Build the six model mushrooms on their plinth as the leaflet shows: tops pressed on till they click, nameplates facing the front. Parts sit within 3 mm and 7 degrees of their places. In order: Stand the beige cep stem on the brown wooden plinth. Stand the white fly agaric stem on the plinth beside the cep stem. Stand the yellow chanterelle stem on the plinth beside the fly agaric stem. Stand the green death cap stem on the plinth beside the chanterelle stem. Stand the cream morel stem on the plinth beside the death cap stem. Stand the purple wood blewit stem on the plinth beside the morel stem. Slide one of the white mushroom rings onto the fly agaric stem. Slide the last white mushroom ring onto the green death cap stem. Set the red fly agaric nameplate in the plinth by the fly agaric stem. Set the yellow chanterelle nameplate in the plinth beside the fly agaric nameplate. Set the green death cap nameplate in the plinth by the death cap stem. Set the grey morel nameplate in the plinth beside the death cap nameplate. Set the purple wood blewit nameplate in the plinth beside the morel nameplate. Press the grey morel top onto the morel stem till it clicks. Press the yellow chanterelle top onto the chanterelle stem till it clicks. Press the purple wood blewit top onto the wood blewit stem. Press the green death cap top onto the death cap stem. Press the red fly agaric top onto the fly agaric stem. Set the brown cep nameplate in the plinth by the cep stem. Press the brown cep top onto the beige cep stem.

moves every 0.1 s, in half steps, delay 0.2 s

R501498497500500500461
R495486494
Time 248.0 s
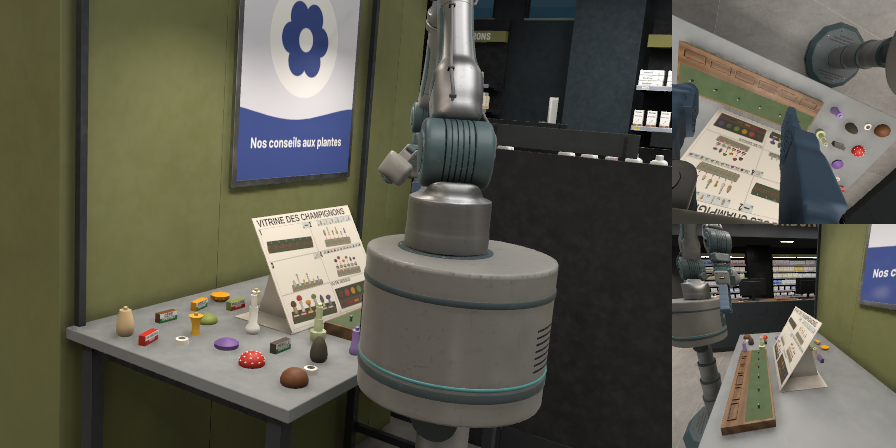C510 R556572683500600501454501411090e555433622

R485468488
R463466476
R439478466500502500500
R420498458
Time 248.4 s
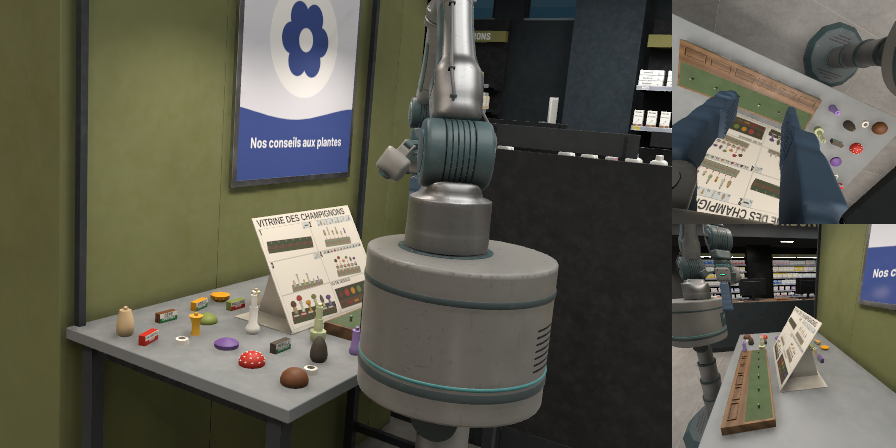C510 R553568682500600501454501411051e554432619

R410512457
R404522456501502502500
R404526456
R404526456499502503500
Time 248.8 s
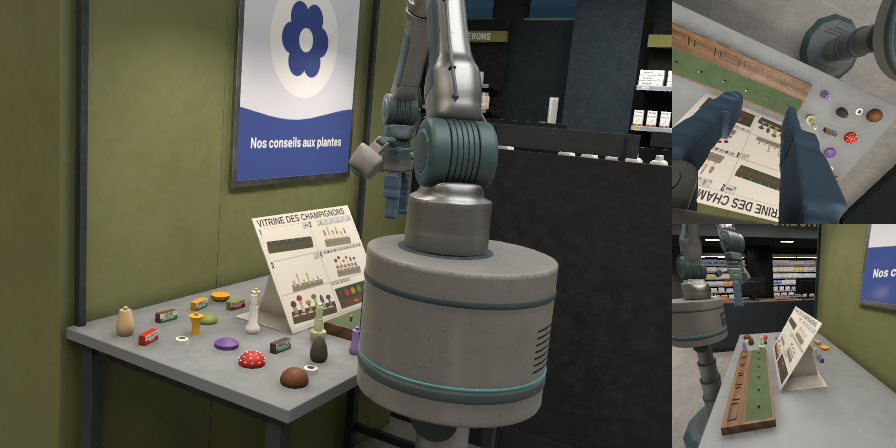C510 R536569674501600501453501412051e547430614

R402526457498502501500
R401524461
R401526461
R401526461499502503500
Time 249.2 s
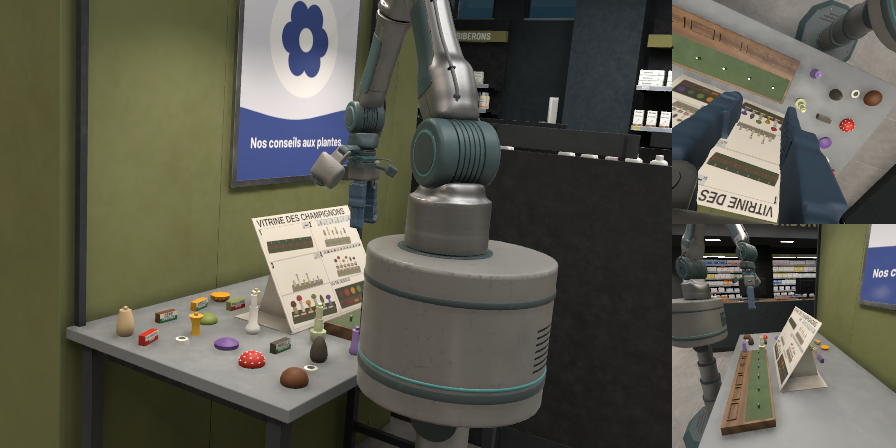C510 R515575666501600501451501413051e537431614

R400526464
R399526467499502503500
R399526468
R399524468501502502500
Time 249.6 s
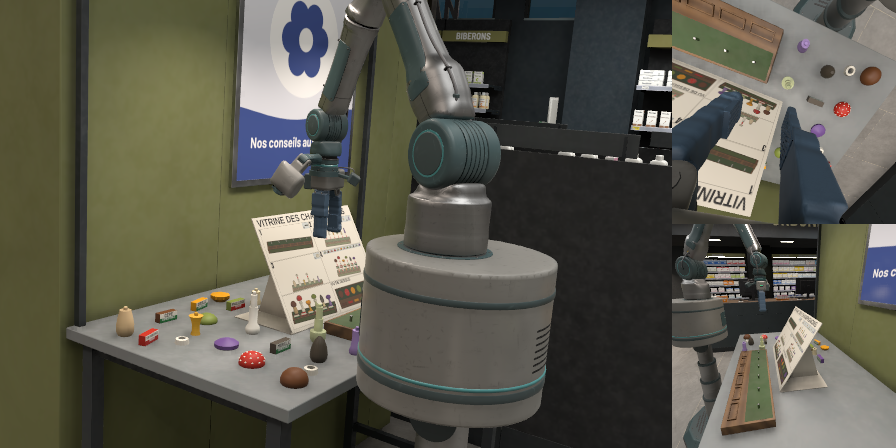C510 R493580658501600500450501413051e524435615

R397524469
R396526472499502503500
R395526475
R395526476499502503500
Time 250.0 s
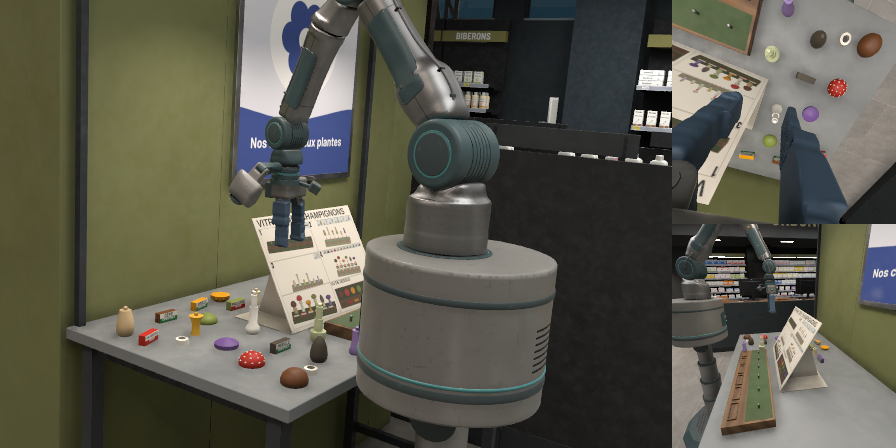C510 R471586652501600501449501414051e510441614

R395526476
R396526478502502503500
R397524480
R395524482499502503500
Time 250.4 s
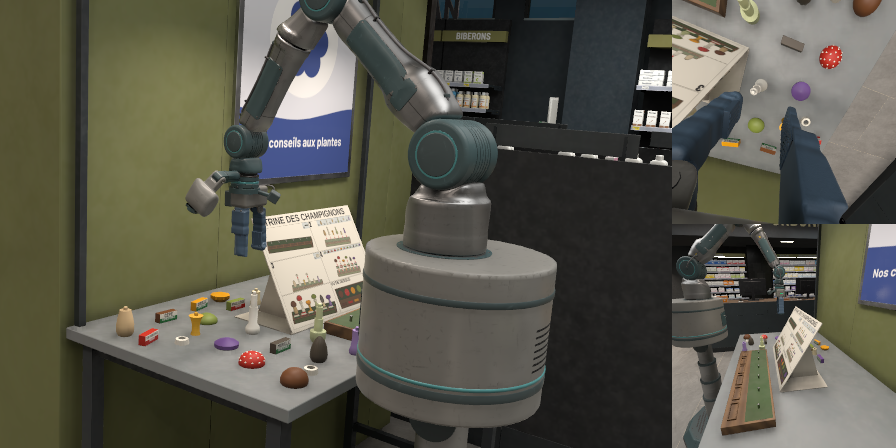C510 R449592647501600500448501415051e496449613

R396526484
R396526487499502503500
R395524487501502502500
R395524488501502502500
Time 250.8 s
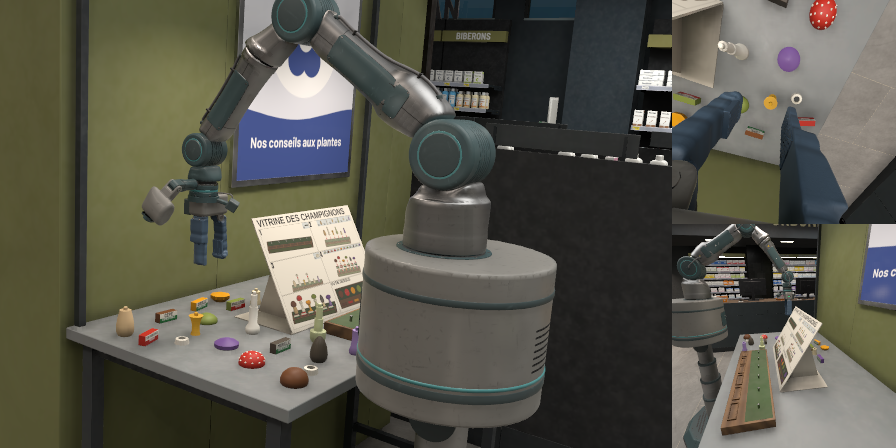C510 R427598643501600500447501415051e484460611

R395526488499502503500
R398530492499502503500
R399536494
R409546495501502502500
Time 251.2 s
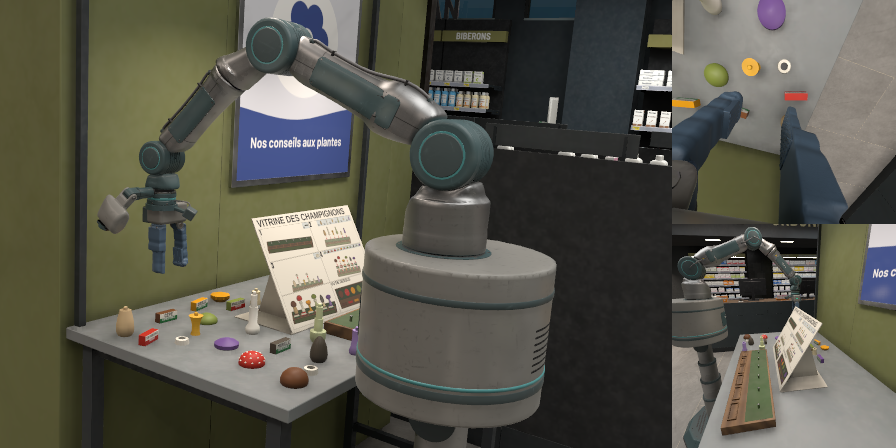C510 R404604641501600500445500416051e472476608

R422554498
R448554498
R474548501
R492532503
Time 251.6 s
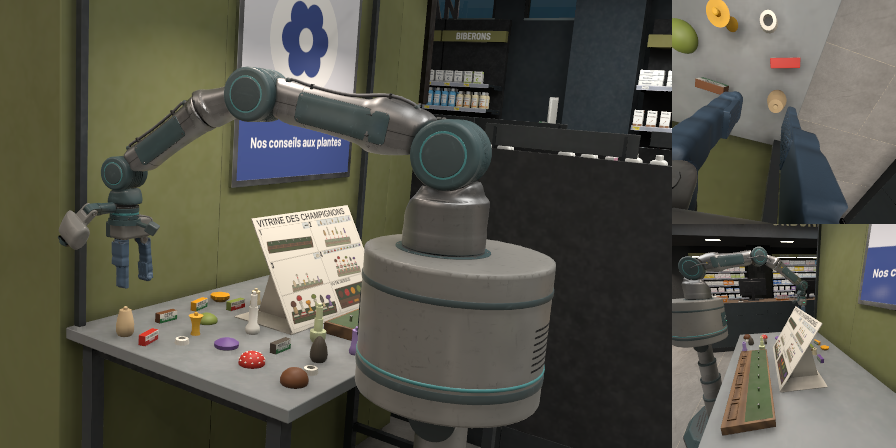C510 R386614640501600500444501417051e463499607

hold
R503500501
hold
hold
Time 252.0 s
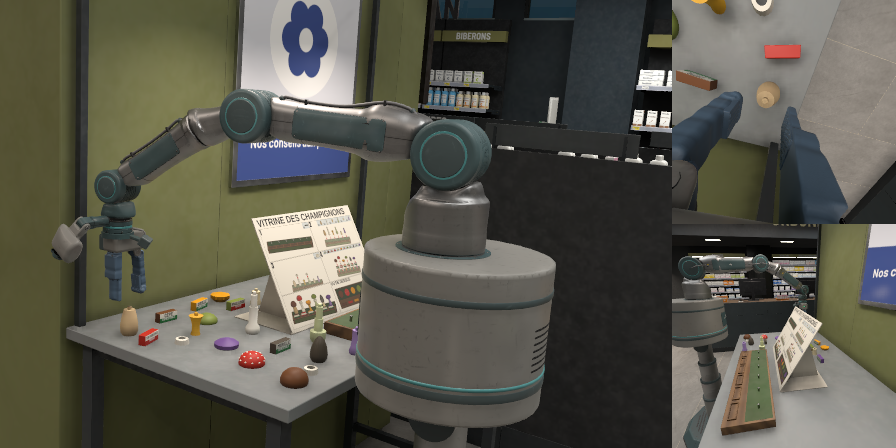C510 R383620640501600500444501417051e461510607

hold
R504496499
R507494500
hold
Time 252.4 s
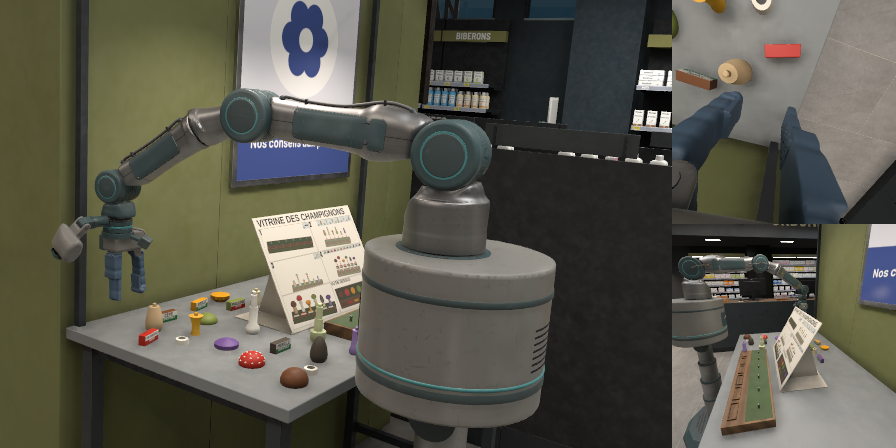C510 R383620640500600500444500417051e461510607

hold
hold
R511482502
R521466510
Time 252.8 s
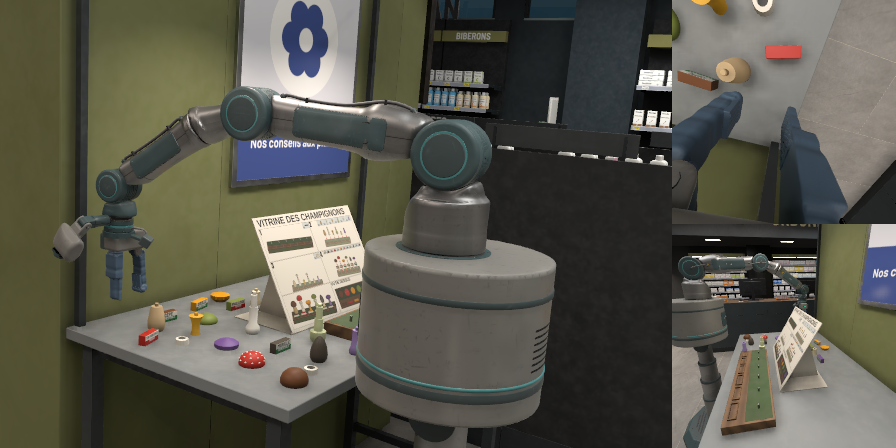C510 R384620640500600500444500417051e461509607

R541466525
R558482536
R563502540498500501500
R555516535
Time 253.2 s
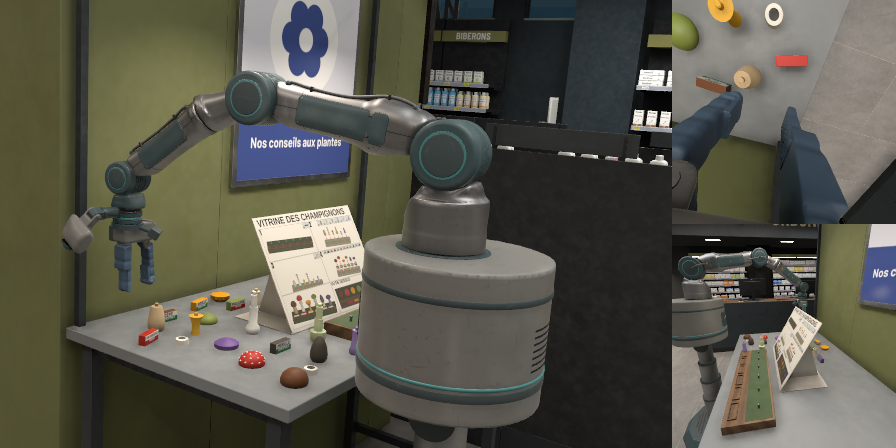C510 R388615643500600501444501417051e463501609

R537528523
R520532511
R508520502
R504504499
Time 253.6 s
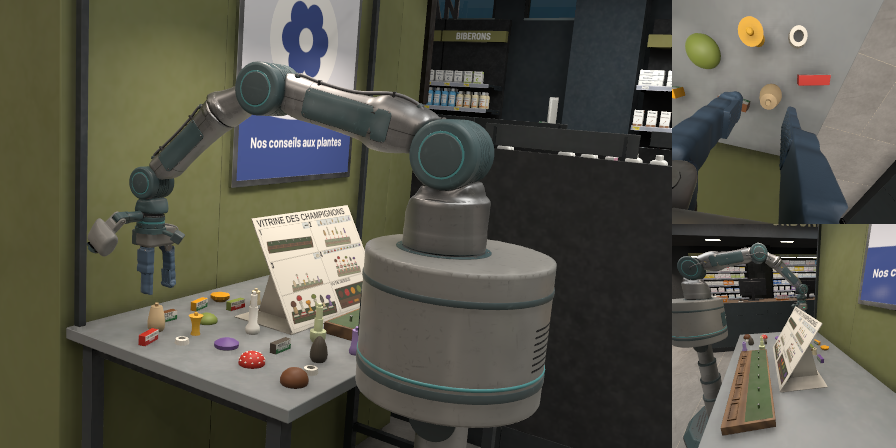C510 R399619651499600500444499417051e467496614

hold
hold
hold
hold
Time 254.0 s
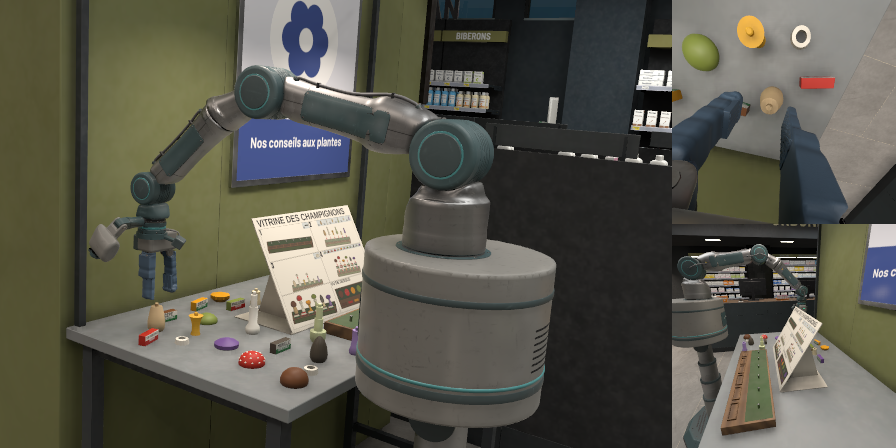C510 R399621651499600500444500417051e467498615

hold
R501496497
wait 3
R502518499
R503538501
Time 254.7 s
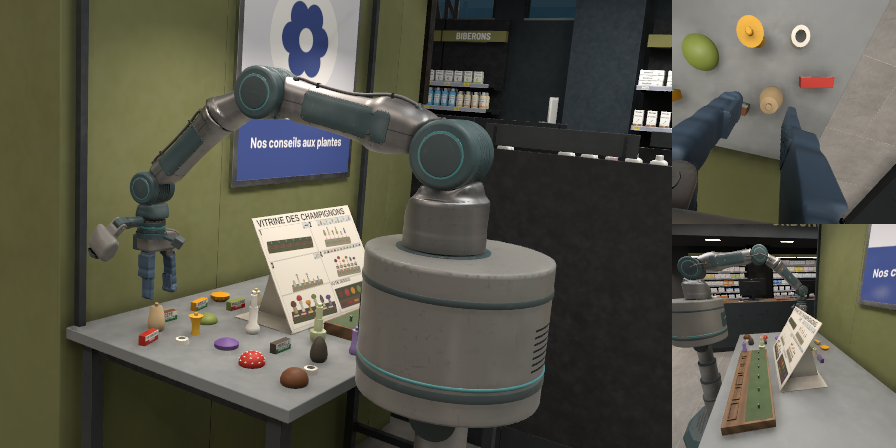C510 R399621651500600500444500417051e467498614

R503554501
R503554501
R502552499
R502542499
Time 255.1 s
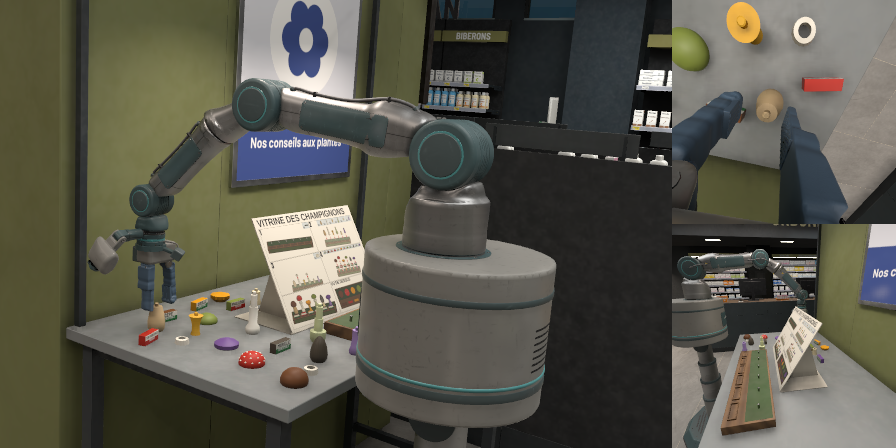C510 R399630651500600500444500417051e466504615

R502530499
R502520499
R503510498
hold
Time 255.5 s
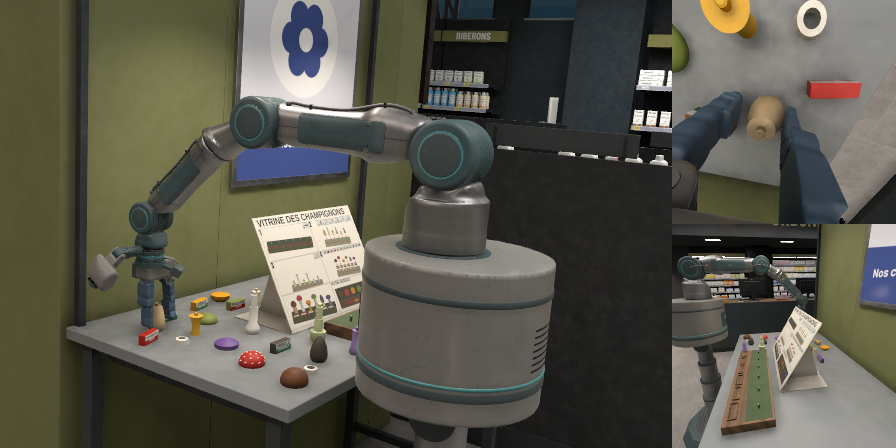C510 R399638651500600500444500417051e465513616

hold
R502496499501500502478
hold
hold
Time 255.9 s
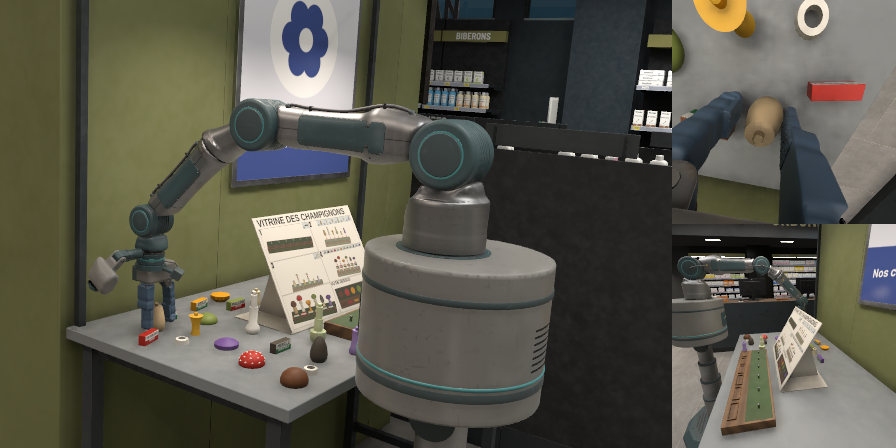C510 R399640651499600500444500417051e465514616

hold
hold
hold
hold
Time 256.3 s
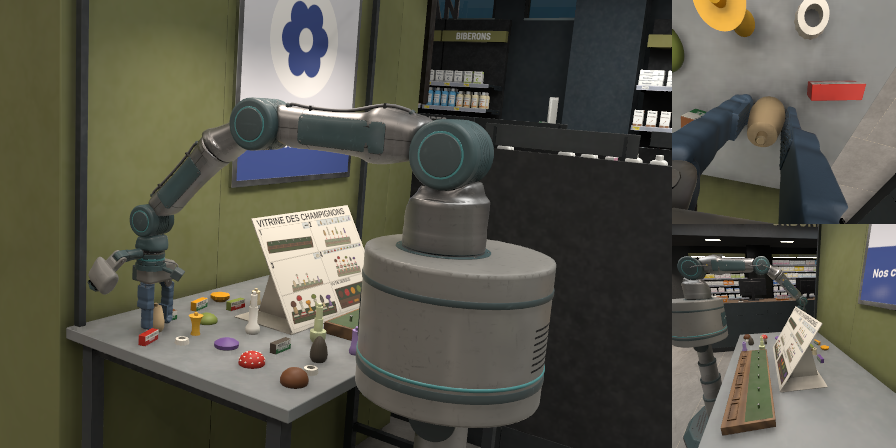C510 R399640651499600500444500417039e465514616

hold
R503474498
R508448497
R518420498
R533408495
R552408491
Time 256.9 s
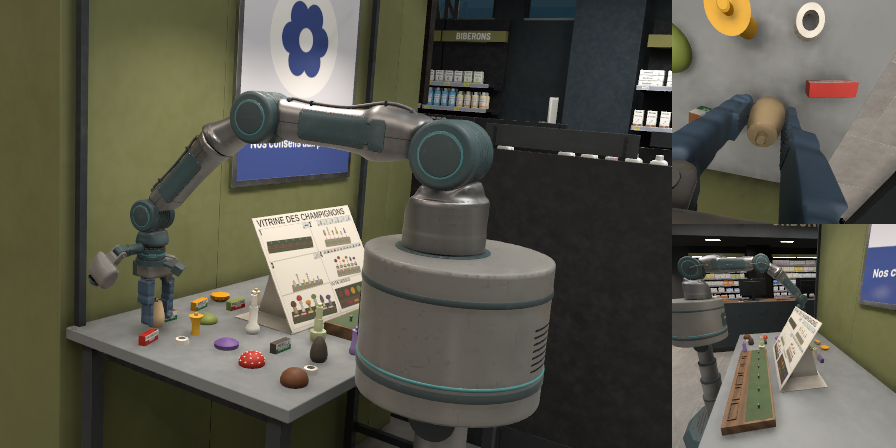C510 R399635651499600501444500417039e465508615

R571420491
R586436492
R596450493
R605468494
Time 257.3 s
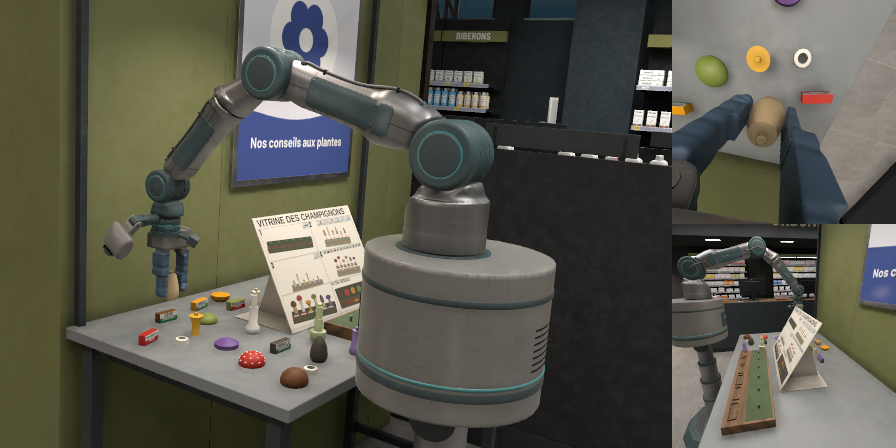C510 R407619650498600501444500417039e471486615

R609478496
R609488501
R609494504
R608500506
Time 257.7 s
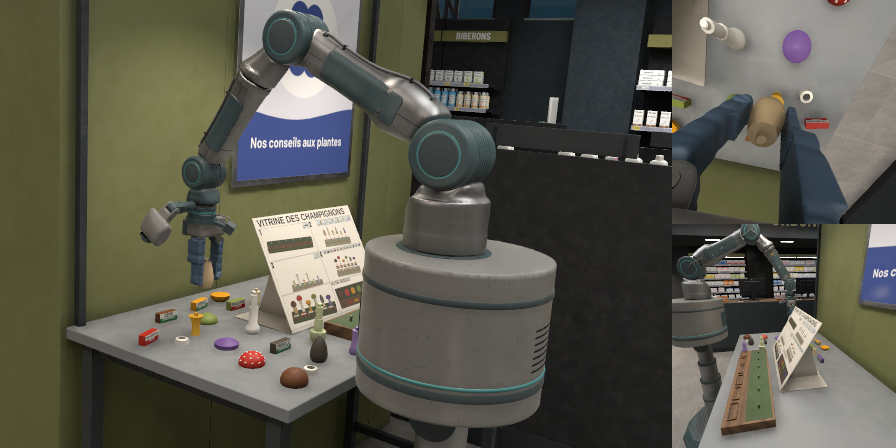C510 R430610649498600501444499417039e481469616

R608500509
R608500514
R608498516
R606498520501502497500
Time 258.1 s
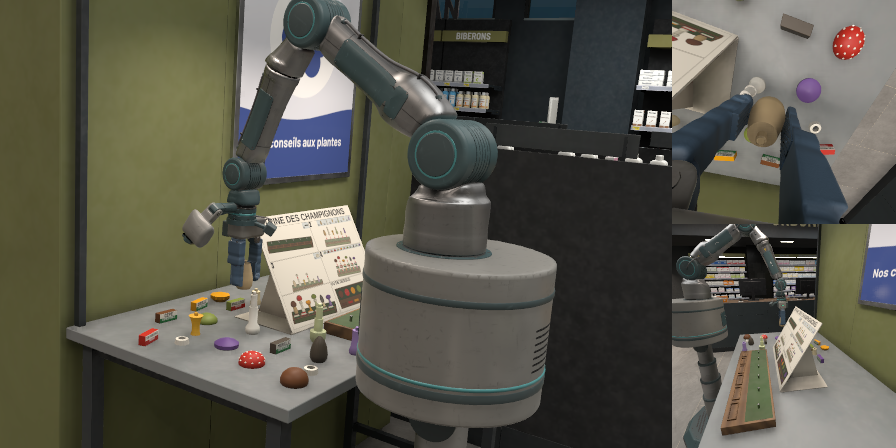C510 R453610650498600500444499417039e490461620

R605500523
R605500525499500498500
R602500529499500498500
R601504535
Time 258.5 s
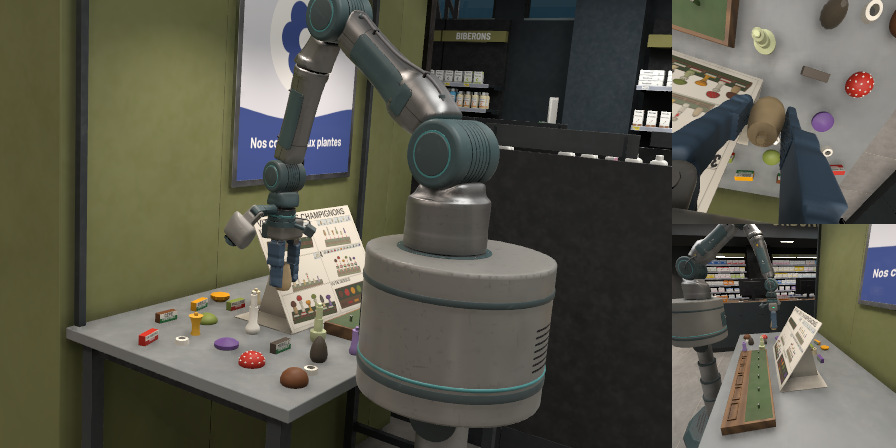C510 R472610654499600500444500417039e501457627

R600510536
R598518537
R592526538
R577540534
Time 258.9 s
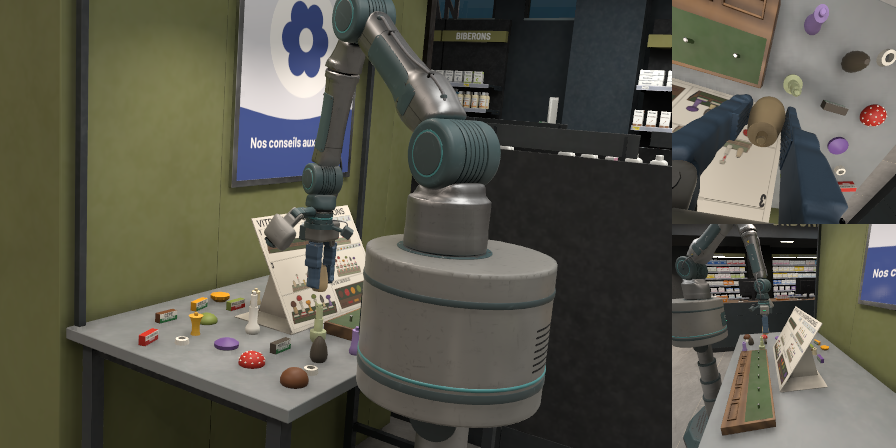C510 R497611663499600499444499417039e514456636

R559550529
R536550517
R517540507
R504522499
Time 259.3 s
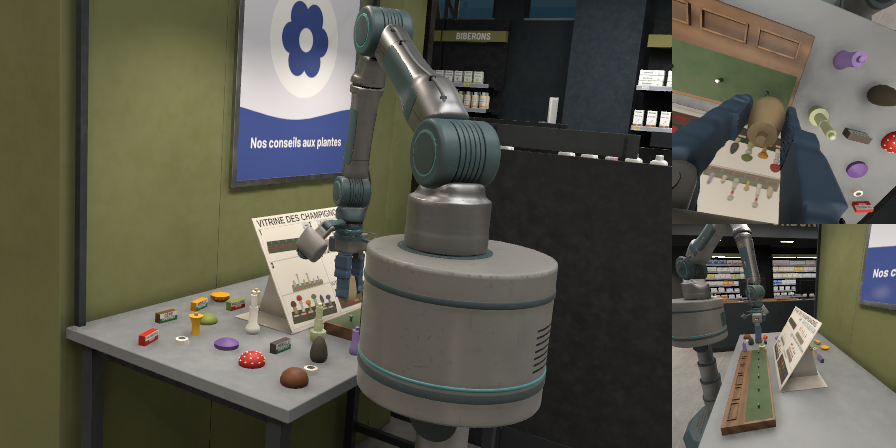C510 R513620670499600499444499417039e524463646

hold
hold
R502498499
hold
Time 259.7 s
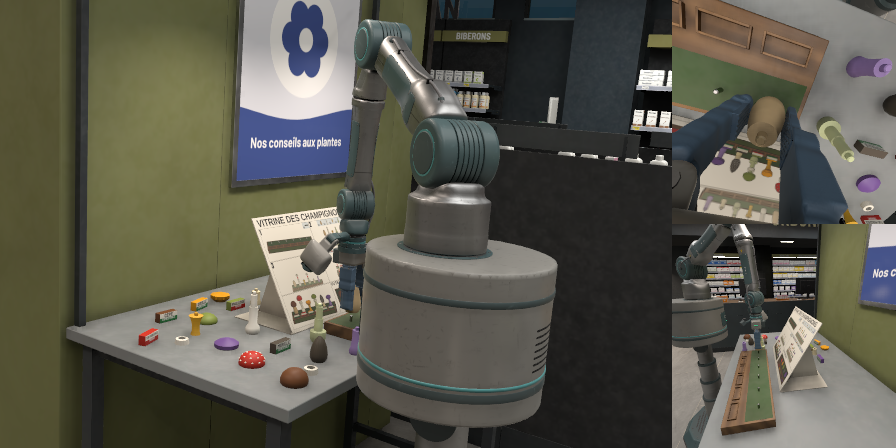C510 R515626671500600500444500417039e524468650

R501502497
R501506497501500502500
R499508498
R501508497
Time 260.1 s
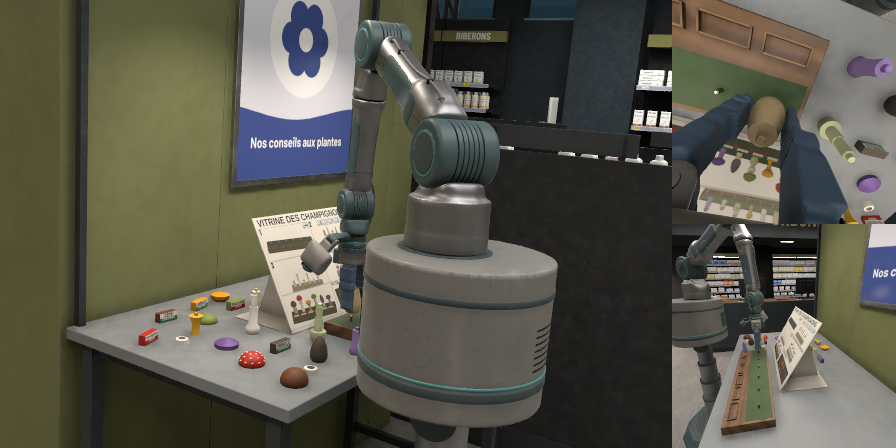C510 R516626672500600500444500417039e524469650

R501508497
R501510497
R501510497
R502512499
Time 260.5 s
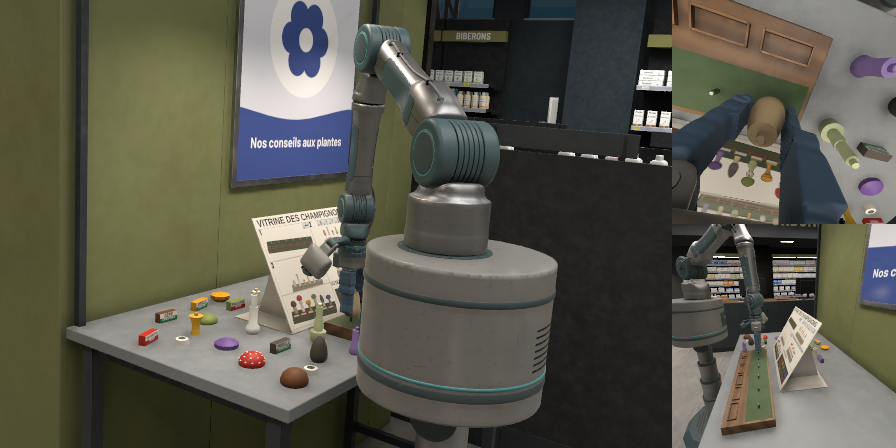C510 R515629672499600500444499417039e524471651

R502510499
R502508499
R502508499
R502506499
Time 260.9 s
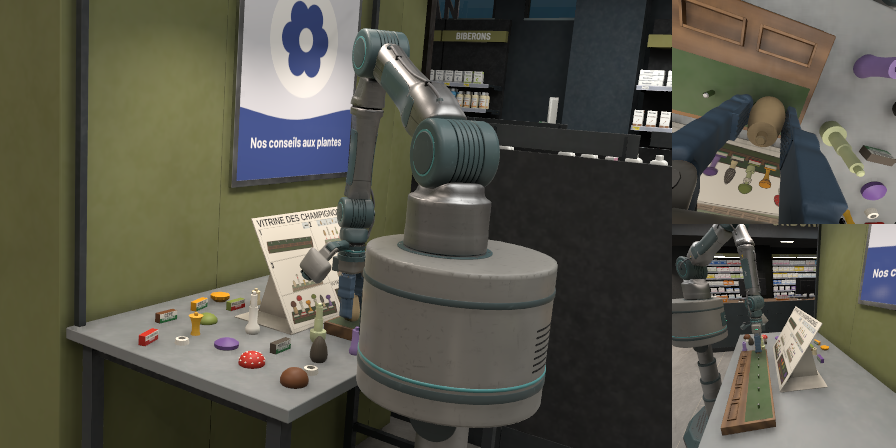C510 R515631671499600500444499417039e523473652

R502504499
hold
R502498499
hold
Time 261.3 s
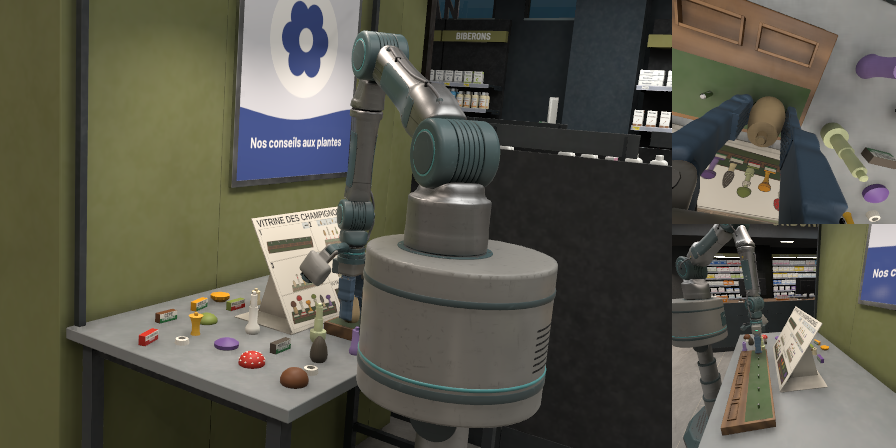C510 R515632671499600500444500417039e523474653

hold
hold
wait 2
R501498497
hold
